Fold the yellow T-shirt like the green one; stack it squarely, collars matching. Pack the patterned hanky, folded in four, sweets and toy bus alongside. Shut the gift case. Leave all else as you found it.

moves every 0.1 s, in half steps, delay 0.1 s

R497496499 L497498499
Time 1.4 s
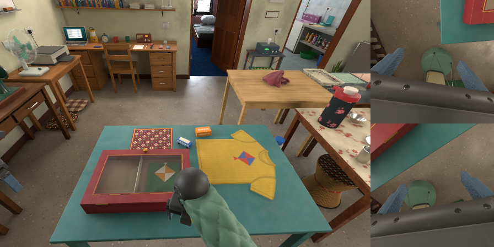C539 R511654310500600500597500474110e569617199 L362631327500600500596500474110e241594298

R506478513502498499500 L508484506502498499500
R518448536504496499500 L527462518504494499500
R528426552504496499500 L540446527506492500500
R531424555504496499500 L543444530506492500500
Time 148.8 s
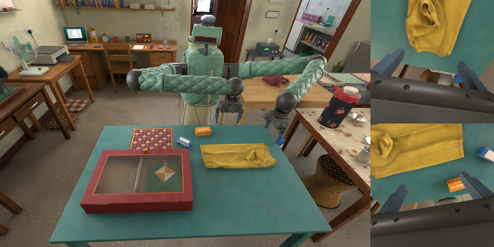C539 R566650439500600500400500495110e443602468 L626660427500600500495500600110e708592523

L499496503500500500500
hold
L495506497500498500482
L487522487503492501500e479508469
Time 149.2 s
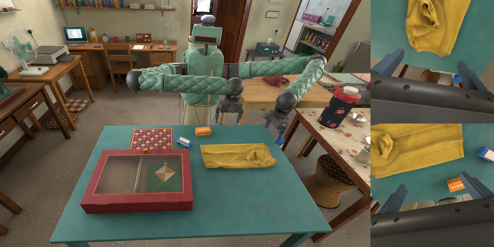C539 R566650439500600500400500495110e443602468 L626661426500600500495500600110e708593523

L481536479504488501463e472508459
L480542477504488501500e469512456
L481542479504488501472
L482540478503488501500
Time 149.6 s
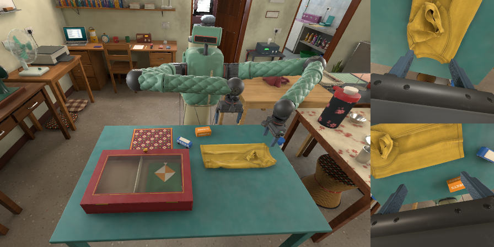C539 R566651439501600500400501495110e443602468 L623670422499600503486496599055e704594516

L480538477502488499482
L481540479504488499500
L481540479504488501482e467518456
L480540477504488501500
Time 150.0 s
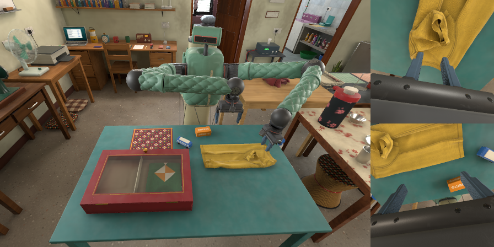C539 R566650439500600500400500495110e443602468 L619679417498600506478493597019e699597509

L482538476503488501481
L481540479503488501500
R499496503 L485538486503490501500
L489534497e481520473
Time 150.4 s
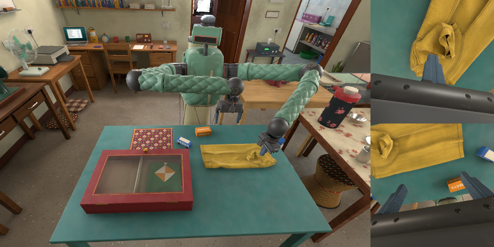C539 R566650439500600500400500495110e443602468 L616686412497600508470491595000e695600505

L492530507e485516480
L493530511
L495532510
L495532510
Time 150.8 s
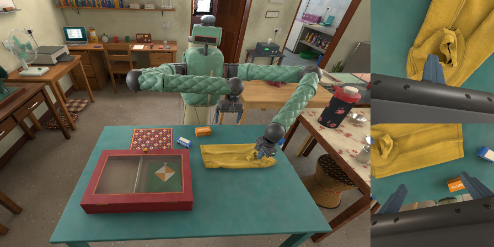C539 R566650439501600500400501495110e443602468 L614694413497600509469491595000e694602502

L496526508
L496516506
L497510503
L497510503
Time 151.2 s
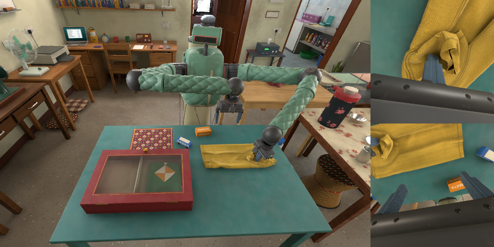C539 R566650439500600500400501495110e443602468 L614700414497600509469491595000e695605501

L499508503
L499504503
Le487504487
hold
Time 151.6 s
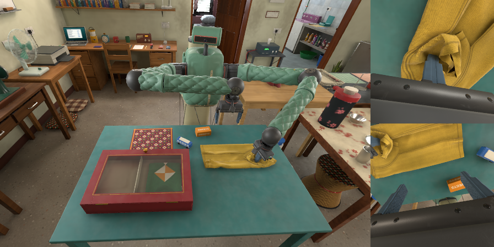C539 R566650439500600500400501495110e443602468 L614701414497600509469491595000e694606501

hold
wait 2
L497498505500500500510
L497498509500500500514
L496498512
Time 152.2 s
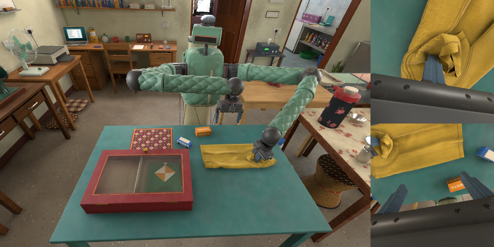C539 R566650439500600500400501495110e443602468 L614701414497600508469491595000e694605501

L496498512499500498508
L495498510
L497498509500500500508
L497498509
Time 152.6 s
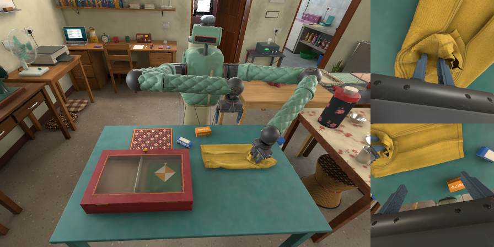C539 R566650439501600500400501495110e443602468 L613701416497600508469491595029e695605502

L497500511502500499507
L496500512
L496500512500500500507
L496498512500500500500
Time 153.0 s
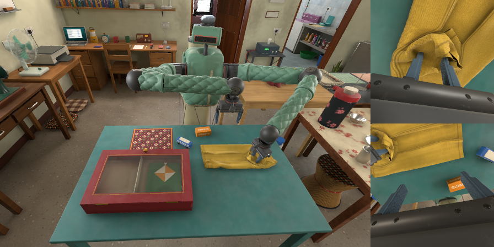C539 R566650439501600500400501495110e443602468 L613701418497600509469491595043e695605502

L495500510500500500507
L495500510
L497500509
L497500509
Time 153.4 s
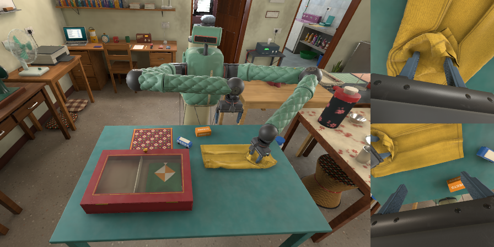C539 R566650439500600500400501495110e443602468 L612701419498600508469492595050e696605503

hold
hold
hold
L498498507502500499507
L497498509502500499515
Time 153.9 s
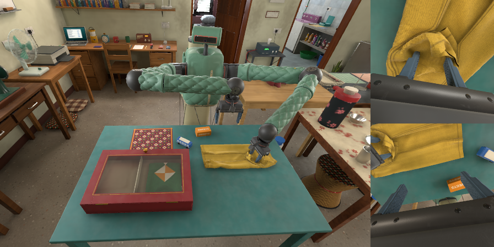C539 R566650439501600500400501495110e443602468 L612701420498600508469492595050e696605503

L496500512
L496498512500500500523
L496498512
L497498511500500500516e493504492
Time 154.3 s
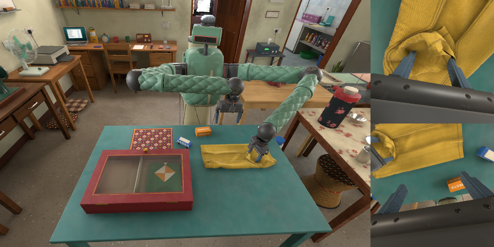C539 R566650439501600500400501495110e443602468 L611700422498600508469492595073e696604504

L497500509e493504492
L497500509500500500508e493506492
L496500512e493508492
L496500512
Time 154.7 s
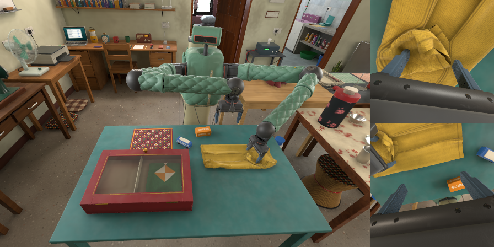C539 R566650439501600500400501495110e443602468 L611700424498600507469493595088e697603504

hold
hold
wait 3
L499486503
L499474503
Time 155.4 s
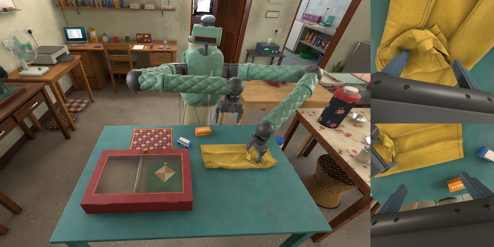C539 R566650439501600500400501495110e443602468 L611700424498600507469493595088e697603505

L499468503
L500466500501498502488
L502464493501488502500e492492494
L503462489500476500476
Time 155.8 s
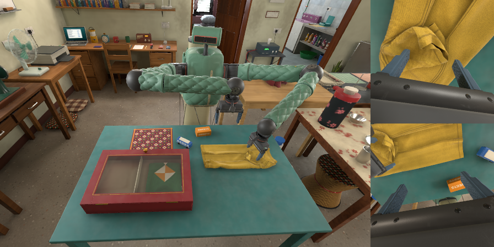C539 R566650439501600500400501495110e443602468 L611695424498600507469492595088e698602506

L503460484500470500500
L504464486502470499488
L505462484500470500500
L503462484500470500488e485488492
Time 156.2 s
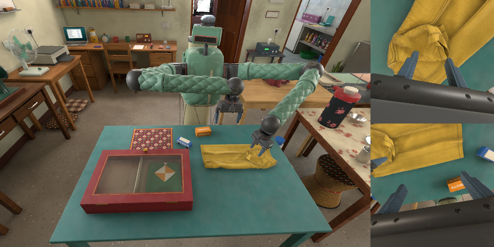C539 R566650439501600500400501495110e443602468 L612688421496600507452491587052e697598507

L503462484500470500500
L503464484500472500500
L503476491500482500500
hold
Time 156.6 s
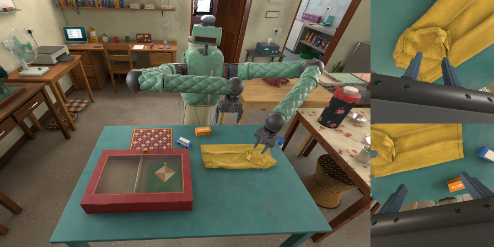C539 R566650439501600500400501495110e443602468 L613680417494600506433491574040e696594508

L499496503
hold
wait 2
L497498503
hold
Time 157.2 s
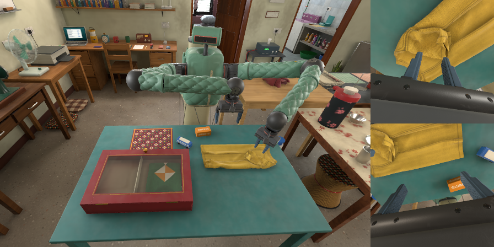C539 R566650439501600500400501495110e443602468 L613680417494600506432491573040e696594508

hold
hold
L500510500499490498490
L501524496499478496480
L502534493499474496500e485512480
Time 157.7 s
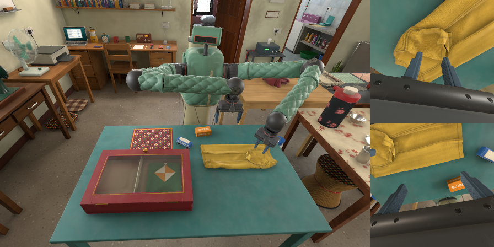C539 R566650439501600500400501495110e443602468 L613683416495600506427492568040e696595507

L502532493497474499470
L502532493497474499500e496530480
L502532493497474499490e499546477
L502532493499474496500e498540480
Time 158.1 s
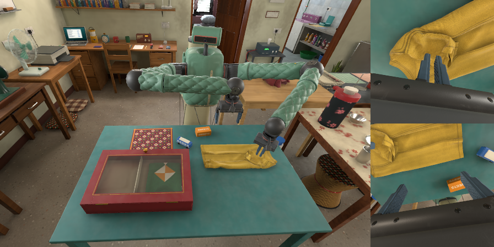C539 R566650439501600500400501495110e443601468 L614690415495600503415494553000e696599505

L502532493499474496500e491528480
L499526496497484499500e487518481
L498518501
L497514503
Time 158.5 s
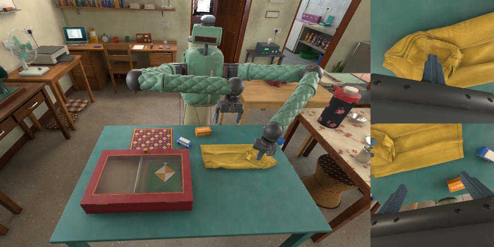C539 R566650439501600500400501495110e443602468 L615697413496600502410496542000e696602504

L497516503500500500500
L497518503
L497516503500500500510
L495508504
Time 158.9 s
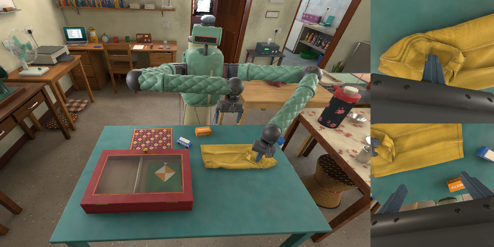C539 R566650439500600500400501495110e443602468 L614700414496600502410495542000e696603503

L491500505500500500518
L490496508
L490498508500500500509
L487498506
